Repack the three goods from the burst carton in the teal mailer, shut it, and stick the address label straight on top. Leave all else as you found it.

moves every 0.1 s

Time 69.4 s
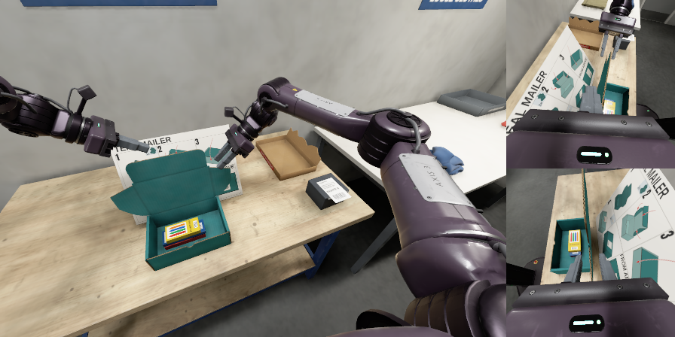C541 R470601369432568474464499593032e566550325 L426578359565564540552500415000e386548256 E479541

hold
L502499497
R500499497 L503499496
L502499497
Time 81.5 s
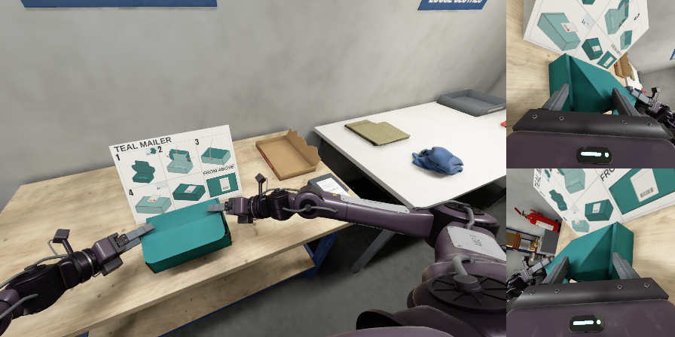C541 R471629343414545524551573545082e601586299 L421629322544545577568427503083e374572198 E479541

R503520495512493490500 L503519495501507515500
R501517496510493490514 L503517498499508514514
R499501500506495492500 L498498508497509510500
R497483504503497496500 L493478519496509504500
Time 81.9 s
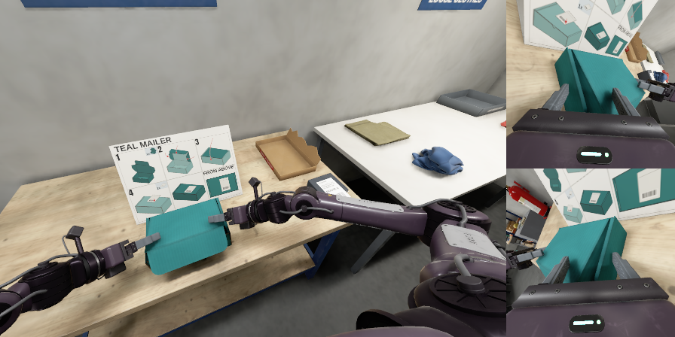C541 R472635341418553523555559560082e599586301 L422635322544554572581441495082e374575202 E479541

R497475506502498498500 L492469525495509501500
R497474505501498499500 L495470528494509501500
R498473505501498499500 L500475531494509501500
R498473504501498499500 L505480533495509501500
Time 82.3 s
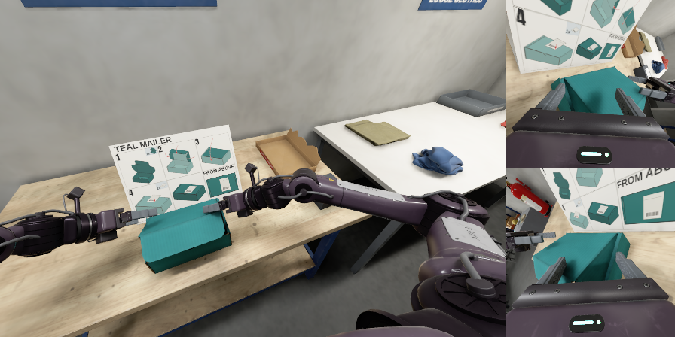C541 R470625344419555522554555563096e598582304 L419623334551560562581442488096e374578219 E479541

R498473504502499499500 L513489533495510501500
R499474501502499499500 L520497532494510501500
R501477495501498499500 L527505529494509501500
R503481488501498499500 L530512524495509501500
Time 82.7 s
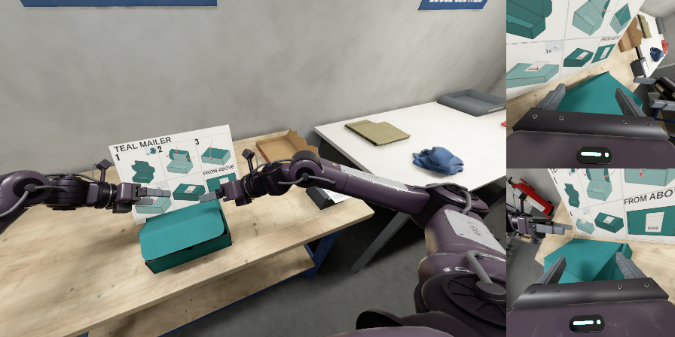C541 R470612344420556521554553566096e597579306 L427620350560566546579442481096e381577243 E479541

R506491481502498499500 L533517518495509501500
R508502477502498499500 L534518514495509501500
R508508477501498499500 L533519509495508501500
R508509481501499499500 L530517505496507501500
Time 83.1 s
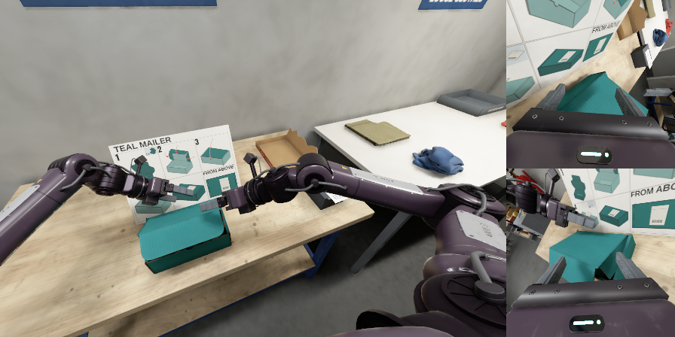C541 R472612336420557520553550569096e601577303 L441628357565569532576441474096e392576260 E479541

R505507487501499499500 L520511502498505501500
R502503493 L509505499
L502501499
R499500498 L500500498500500500500
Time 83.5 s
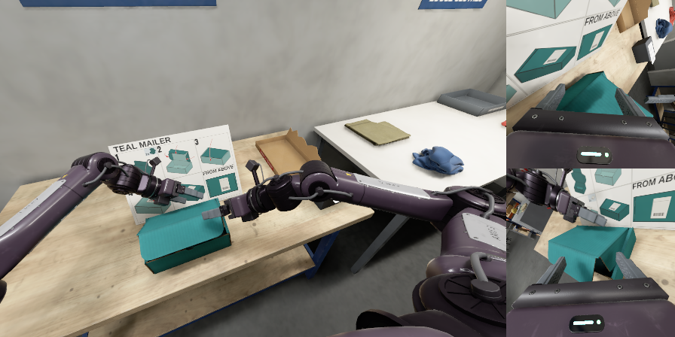C541 R474614332420557520553549569096e602577302 L447632358565571527576441472096e396576264 E479541

hold
hold
hold
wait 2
R499499499 L499498498
